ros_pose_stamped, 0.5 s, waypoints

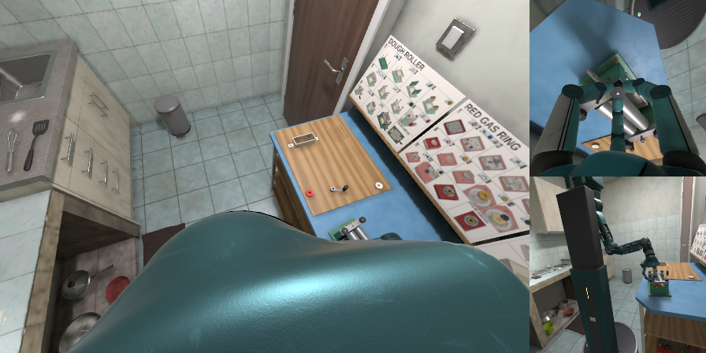R -11 -406 116, 1 0 -100, 85 52 1, 17, tips 0 -16 151, 14 8 151, -16 9 151. Base. Camera 90 -23 892, 45 -16 -88, -34 -94 0
pose: {position: {x: -0.0112, y: -0.4060, z: 0.1160}, orientation: {x: 0.490, y: 0.872, z: 0.003, w: 0.005}}
gripper: {position: 0.0174}
thumb: {thumb_x: 0.0000, thumb_y: -0.0163, thumb_z: 0.1511}
index: {index_x: 0.0144, index_y: 0.0083, index_z: 0.1512}
middle: {middle_x: -0.0157, middle_y: 0.0091, middle_z: 0.1515}
base: {forward: 0.0000, left: 0.0000, turn_left: 0.000}

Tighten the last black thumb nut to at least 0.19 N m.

pose: {position: {x: -0.0100, y: -0.4071, z: 0.1173}, orientation: {x: 0.851, y: 0.525, z: -0.002, w: 0.000}}
gripper: {position: 0.0031}
thumb: {thumb_x: 0.0000, thumb_y: -0.0082, thumb_z: 0.1478}
index: {index_x: 0.0036, index_y: 0.0019, index_z: 0.1458}
middle: {middle_x: -0.0047, middle_y: 0.0025, middle_z: 0.1462}
base: {forward: 0.0001, left: 0.0000, turn_left: 0.000}
